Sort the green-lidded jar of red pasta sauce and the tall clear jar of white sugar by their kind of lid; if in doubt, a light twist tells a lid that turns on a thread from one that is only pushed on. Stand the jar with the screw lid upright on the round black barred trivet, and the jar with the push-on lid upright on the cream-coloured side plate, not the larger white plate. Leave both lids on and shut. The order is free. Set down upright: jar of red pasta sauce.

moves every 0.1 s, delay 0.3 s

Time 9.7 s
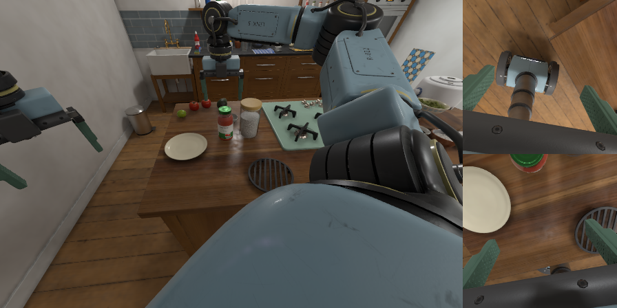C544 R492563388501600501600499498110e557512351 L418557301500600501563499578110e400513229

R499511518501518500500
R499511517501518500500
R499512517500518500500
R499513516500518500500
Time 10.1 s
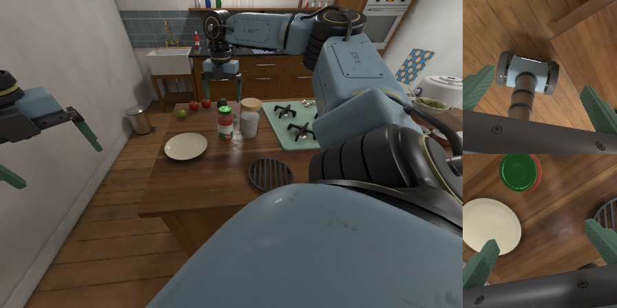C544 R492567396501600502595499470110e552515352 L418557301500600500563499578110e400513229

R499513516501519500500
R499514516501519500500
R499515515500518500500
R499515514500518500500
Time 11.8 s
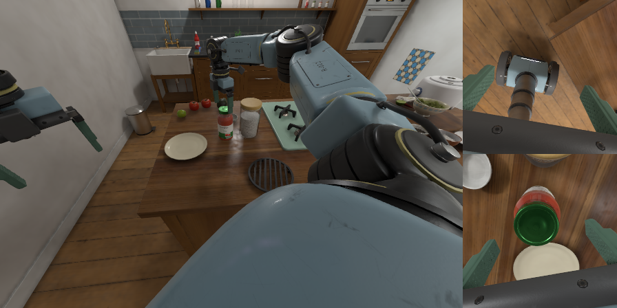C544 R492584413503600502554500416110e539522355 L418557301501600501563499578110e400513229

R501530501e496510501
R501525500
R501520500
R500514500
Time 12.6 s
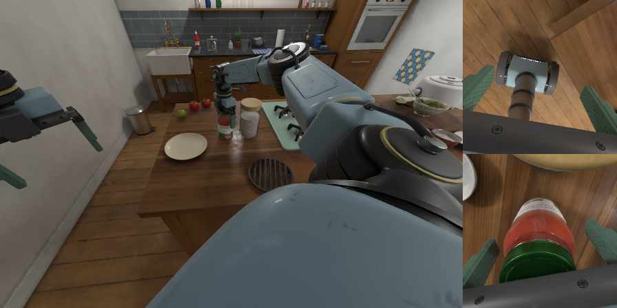C544 R493604414503600502554500416110e536530356 L418557301501600500563499578110e400513229

R500500500500500500460
R500500500500500500460
R500500500500500500460
R500500500500500500460
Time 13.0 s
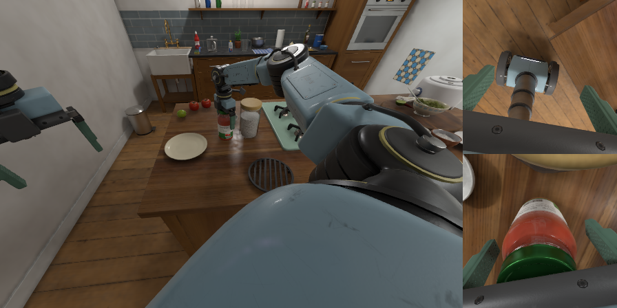C544 R493604415503600502554500416110e536531356 L418557301501600500563499578110e400513229

R500500500500500500460
R500500500500500500490
R500499500500500500490
R500496500500499500490
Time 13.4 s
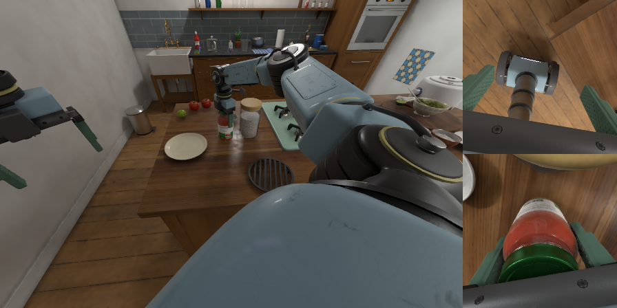C544 R493604415503600502554500416076e536531356 L418557301501600500563499578110e400513229

R500491500
R500484500500500500500
R499479499
R499476499
R499478500
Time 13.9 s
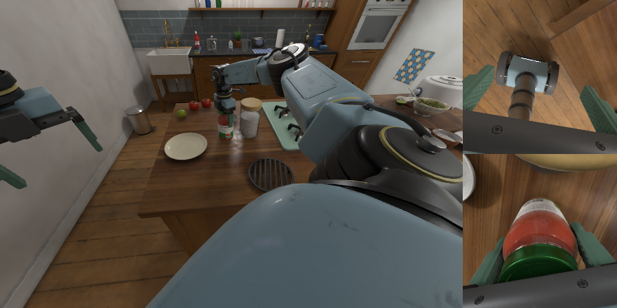C544 R494603414503600502554500416076e536529356 L418557301501600500563499578110e400513229

R500483500
R500489500
hold
hold
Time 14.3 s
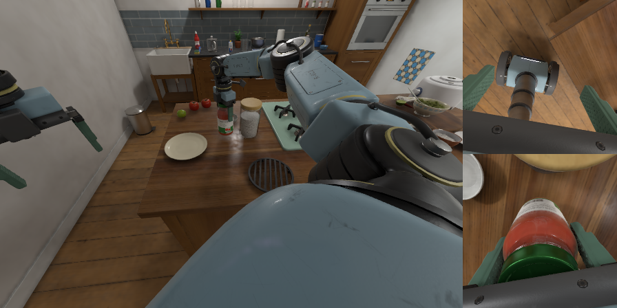C544 R493595414503600502554500416076e538526356 L418557301501600500563499578110e400513229

hold
R503495494500498500500
R506493486500495500500
R511490474500491501500
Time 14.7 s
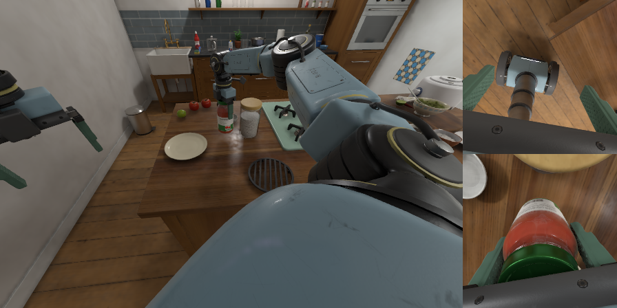C544 R493593414503600502554500416076e538526355 L418557301501600500563499578110e400513229

R513489463500488501500
R515490454500485500500
R516491449500483500500
R519492448500482500500
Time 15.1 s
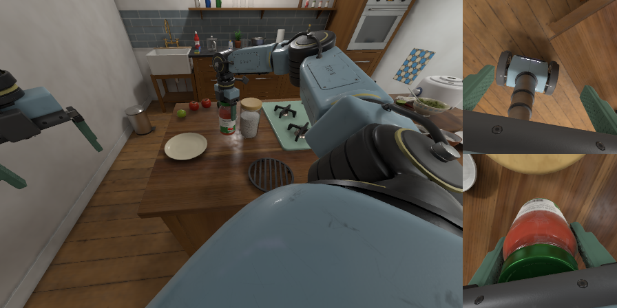C544 R497591404502600502564500423076e552524354 L418557301501600500563499578110e400513229

R522493449500482500500
R525495451500483500500
R529496454500483500500
R533498456499482499500
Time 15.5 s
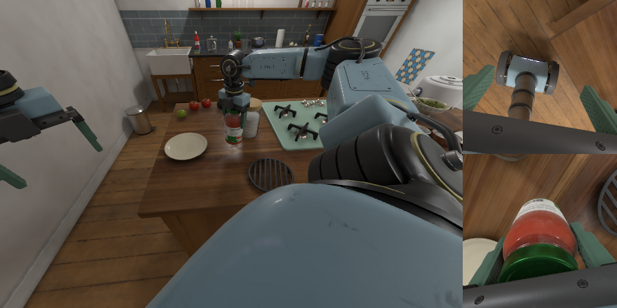C544 R505589382502600503582500443076e572528348 L418557301501600500563499578110e400513229

R537500459499482499500
R540502462500483499500
R543504465500483500500
R541508471499486499500
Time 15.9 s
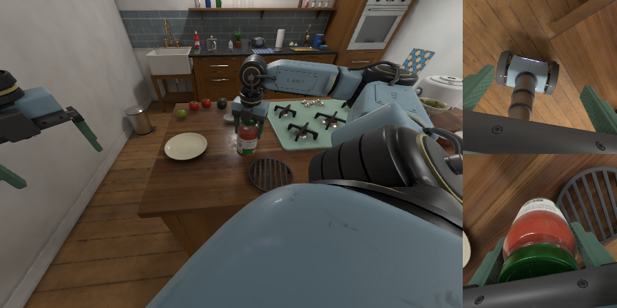C544 R519589363501600504594500467076e590540337 L418557301501600500563499578110e400513229

R537511477499490499500e528513459
R525512486499495499500e521500470
R513511494
R504509498
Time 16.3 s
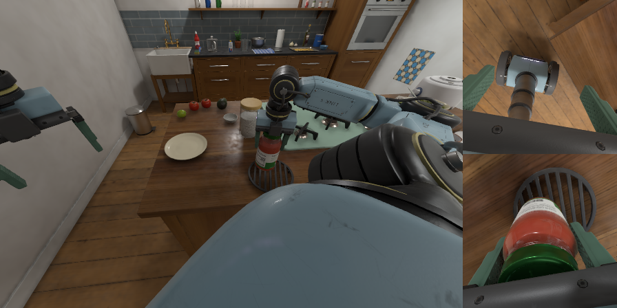C544 R536593350500600504599501487076e604550319 L418557301501600500563499578110e400513229

R501507499500500500500
R500505500
R500503500
R500501500
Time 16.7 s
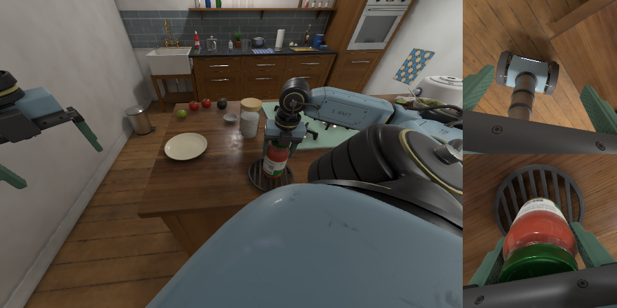C544 R540598348500600503599500489076e607550314 L418557301501600500563499578110e400513229

R500501499
hold
hold
hold
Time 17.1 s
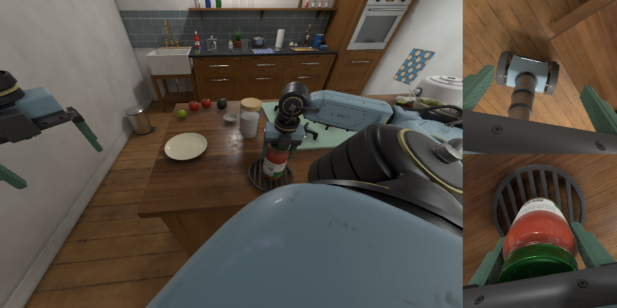C544 R540600348500600503599500489076e607549314 L418557301501600500563499578110e400513229

R499498500
R500499500
R500501500
R500501500
R500497500
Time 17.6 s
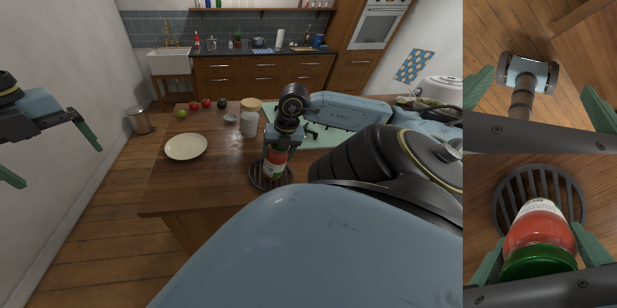C544 R540600348500600504599500489076e607549314 L418557301501600500563499578110e400513229

hold
R500498499
hold
hold
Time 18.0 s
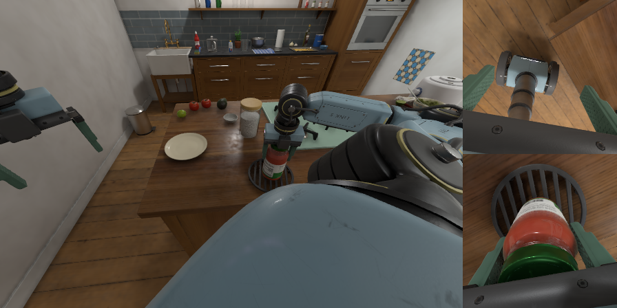C544 R540601348500600503599500489076e607549314 L418557301501600500563499578110e400513229

hold
R500500500500500500534
hold
hold
R500500500
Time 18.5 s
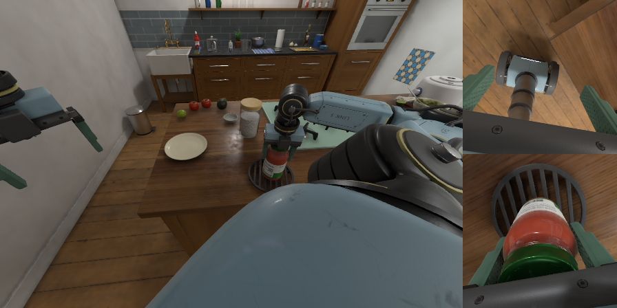C544 R540601348500600503599500489076e607549314 L418557301501600500563499578110e400513229

hold
hold
R500499500
R500495500
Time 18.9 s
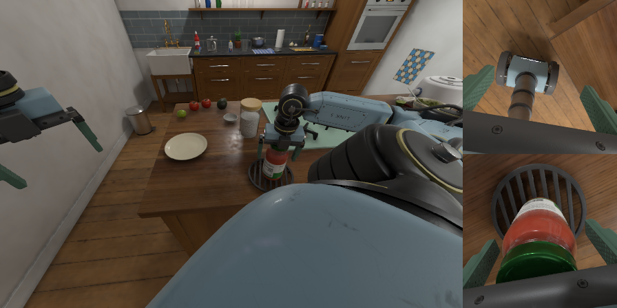C544 R540601348500600504599500489110e607549315 L418557301501600500563499578110e400513229

R500488501
R501477504
R502466509
R502461517e494485513
R503461524e495476514
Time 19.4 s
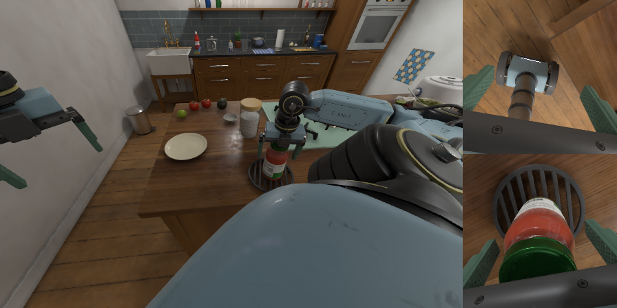C544 R540597349500600503599500489110e607548315 L418557301501600500563499578110e400513229

R503471523e493479513
R502482518e494489510
R501492511
hold
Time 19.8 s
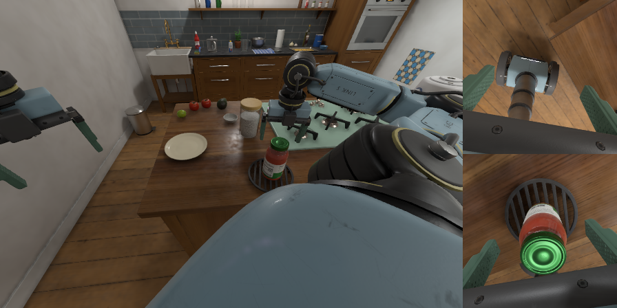C544 R541580357500600503599501489110e605541320 L418557301501600500563499578110e400513229

hold
R500500500
hold
R498500505502499499500
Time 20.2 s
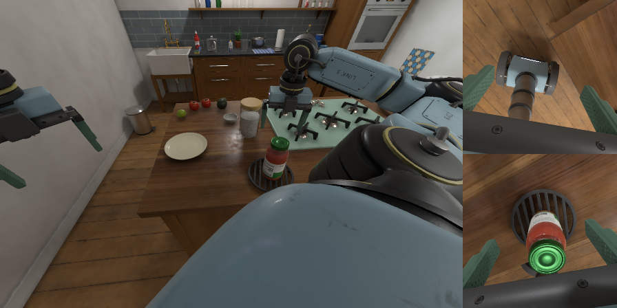C544 R541577361500600503599501489110e604539322 L418556301501600500563499578110e400513229

R495500511506499499500
R491498521511498500500
R487497530515498500500
R483495534517497499500
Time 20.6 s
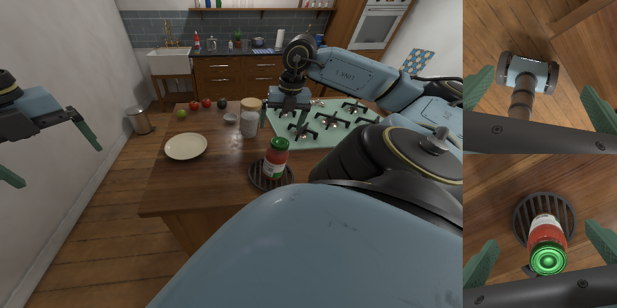C544 R540577363501600508599500490110e603539323 L418556301501600500563499578110e400513229

R482494536518497499500
R482494537519497499500
R483495537519497499500
R484497537519497499500
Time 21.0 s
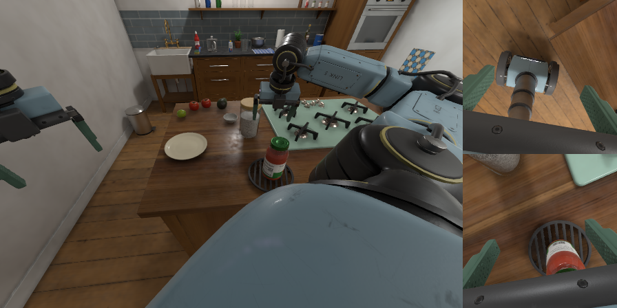C544 R533575377501595532600501494110e599537328 L418556301501600500563499578110e400513229

R485499536519497500500
R487502533517497500500
R490504529515497499500
R493503521511498500500
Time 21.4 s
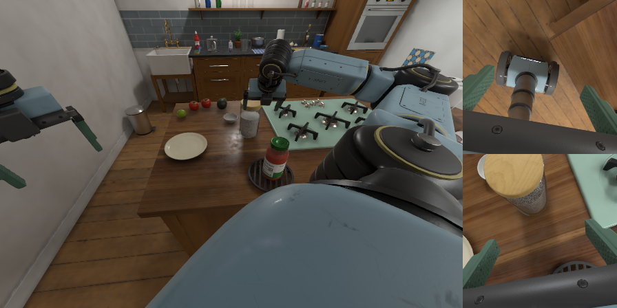C544 R526573394500582557600500499110e595536333 L418556301501600500563499578110e400513229

R496503513507499500500
hold
R500500501
hold
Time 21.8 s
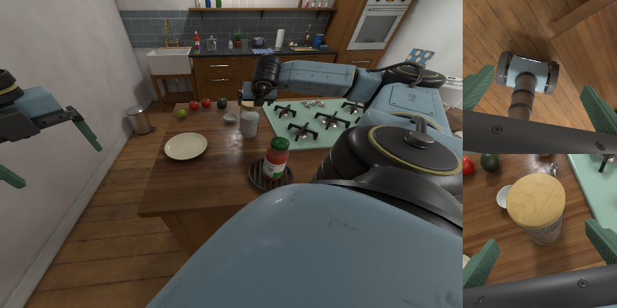C544 R523575403499571570600499502110e592536335 L418556301501600500563499578110e400513229

hold
R501506505
R501512511
R500520518500500501500
R499526524
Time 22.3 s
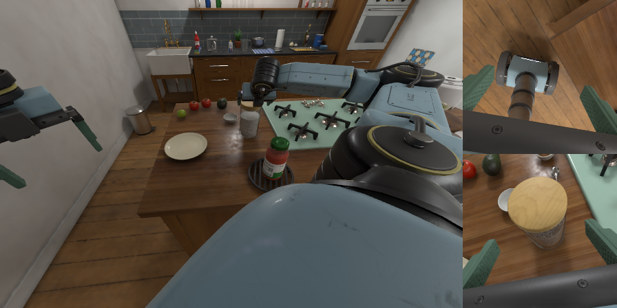C544 R523575404499571571600499502110e592536336 L418556301501600500563499578110e400513229

R499527526
R499526525
R499522522
R499517517
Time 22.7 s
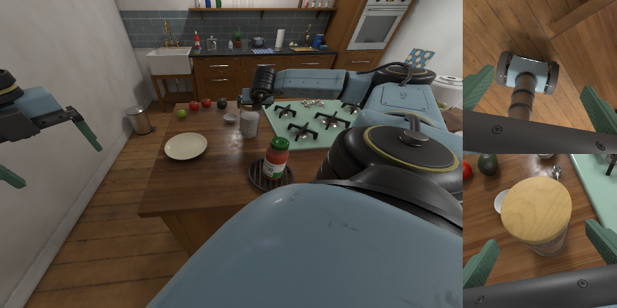C544 R523585413499571571600500502110e588536339 L418556301501600501563499578110e400513229

R500511511
R500507506
R500503503
hold
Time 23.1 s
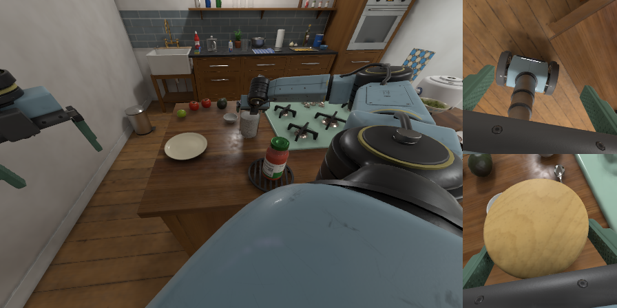C544 R523593422499571571600500502110e584537342 L418556301501600501563499578110e400513229

hold
R500500500500500500460
R500500500500500500460
R500500500500500500460
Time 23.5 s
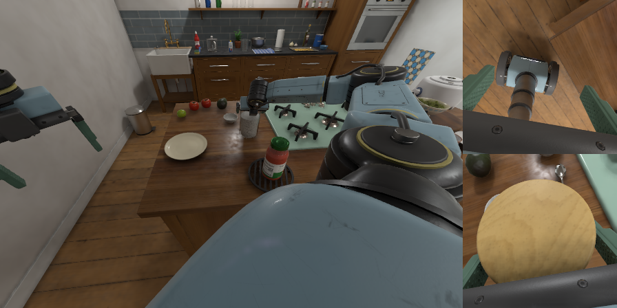C544 R523595423499571571600500502110e583537342 L418556301501600500563499578110e400513229

R499500500500500500460
R499499500500500500490
R499496500500500500490
R499491500500500500490
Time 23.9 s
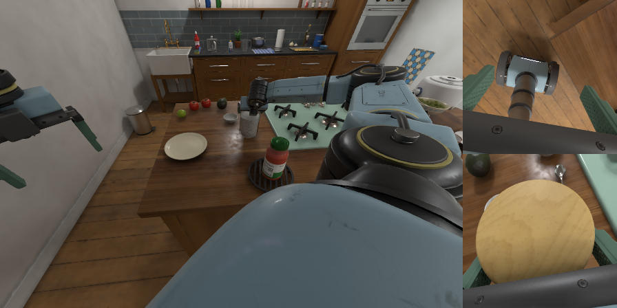C544 R523595423499571571600500502098e583537342 L418556301501600500563499578110e400513229

R500484500
R500477500
R500474498
R500476498
R500482499
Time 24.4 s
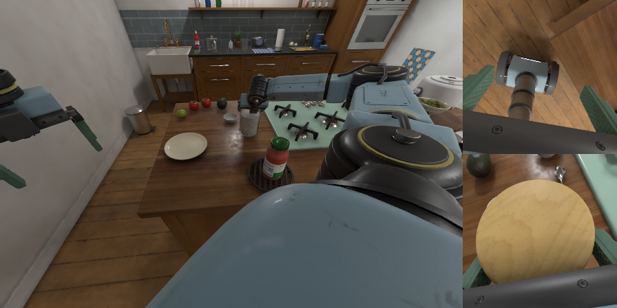C544 R523590423499571570600500501098e584536342 L418556301501600500563499578110e400513229

R500489499
R500493499
hold
hold
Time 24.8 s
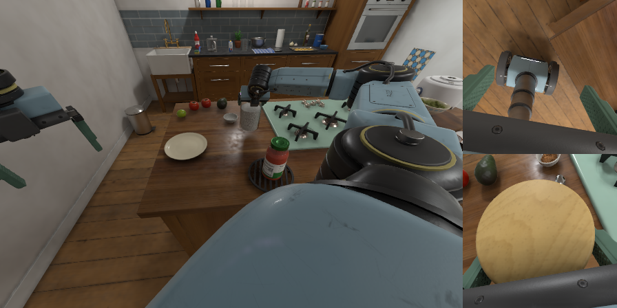C544 R523584423499571570600500502098e585536341 L418556301501600500563499578110e400513229

R499497499501500500500
hold
R499497498
R495495496501499500500
R487493493501498500500
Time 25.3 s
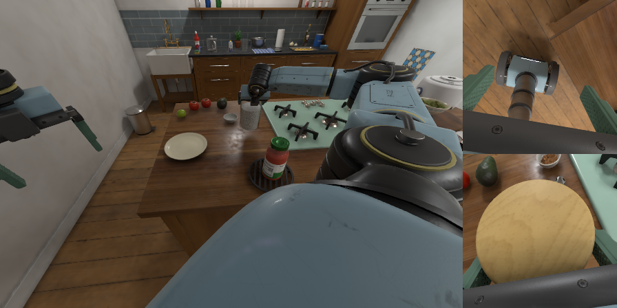C544 R523584423499571571600500502098e585536341 L418556301501600500563499578110e400513229

R474490489501496500500
R462489484501494500500
R454490481501493501500
R450492480501492501500
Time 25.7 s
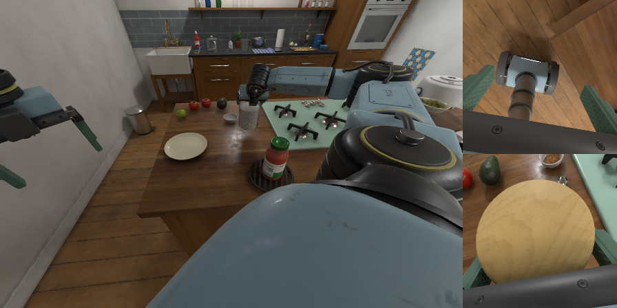C544 R519583421498571571600500504098e582536342 L418556301500600500563499578110e400513229

R449494479500492500500
R449495479500492500500
R449496479501492501500
R449497479501492501500e468499512
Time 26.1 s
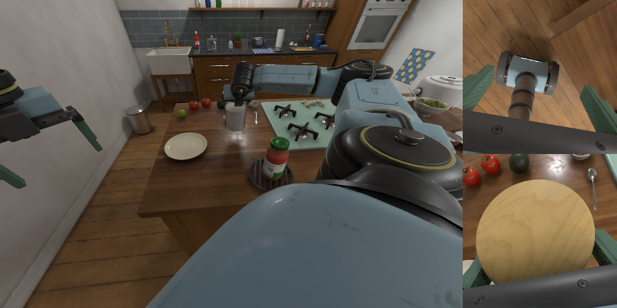C544 R499580413490570570599500515098e572536348 L418556301500600500563499578110e400513229

R450498479501492500500e464497511
R449499479501492500500
R450503478500492500500
R451506479500492500500
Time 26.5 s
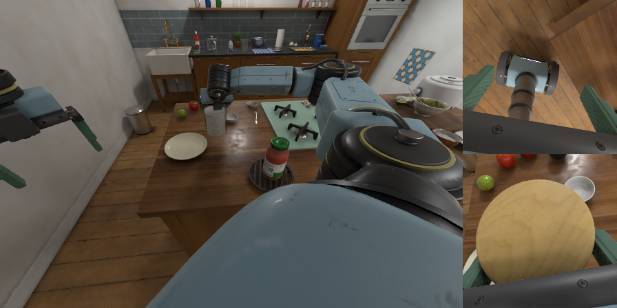C544 R476580405481570568596500526098e558536353 L418556301500600500563499578110e400513229

R456510481501494500500
R463513484501496501500
R478513489500497500500
R491510495500499500500
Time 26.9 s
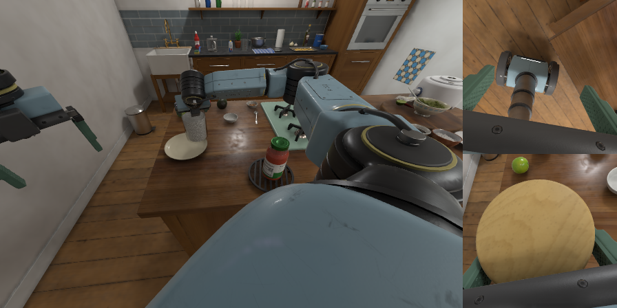C544 R454583396474570566593500537098e541539356 L418556301500600500563499578110e400513229

R499508498
R500507499
R501504499
R501502499
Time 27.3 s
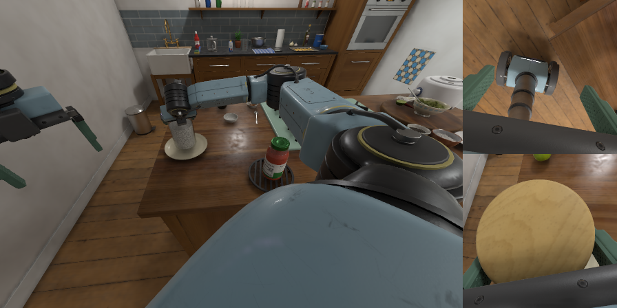C544 R445590393471570565592500540098e535541356 L418556301501600500563499578110e400513229

R501500499
R501500499
hold
hold
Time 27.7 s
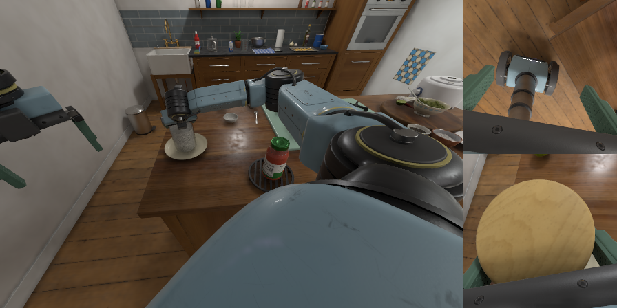C544 R445593393472570565592500540098e535542356 L418556301501600500563499578110e400513229

R500501499500500500512
hold
hold
hold
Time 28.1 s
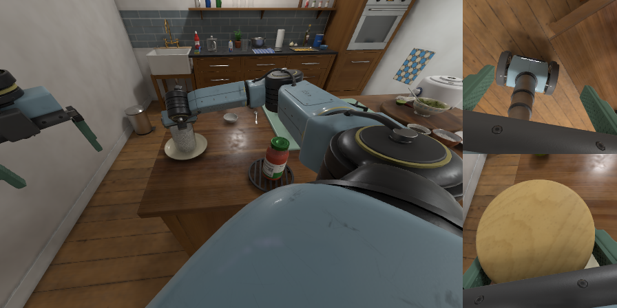C544 R445593393472570565592500540098e535543356 L418556301501600500563499578110e400513229

R501498500
R502491498
R502479496
R503466494
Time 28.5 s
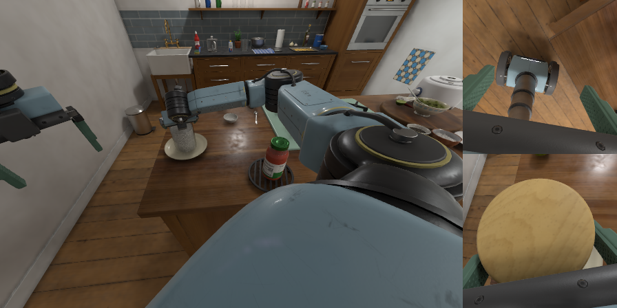C544 R445593393472570565592500540110e535542356 L418556301501600500563499578110e400513229

R504456491
R506450488
R506455488
R504467491
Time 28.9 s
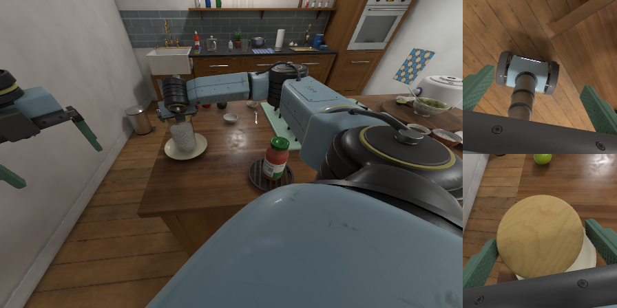C544 R446579390471570565592500540110e537537356 L418556301501600500563499578110e400513229

R502481495
R501493498
hold
hold
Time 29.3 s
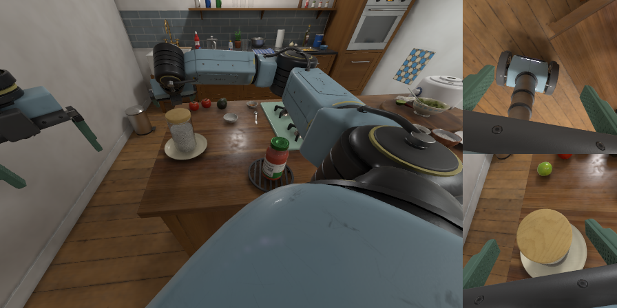C544 R448564386471570565592500540110e538532356 L418556301501600500563499578110e400513229

hold
hold
hold
hold
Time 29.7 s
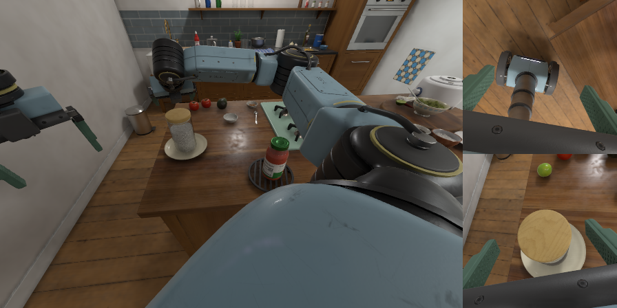C544 R448563386472570565592500540110e538532356 L418556301501600500563499578110e400513229

hold
hold
hold
hold
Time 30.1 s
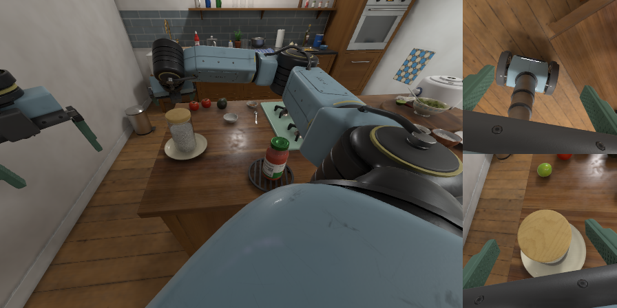C544 R448563386472570565592500540110e538532356 L418556301501600500563499578110e400513229

done
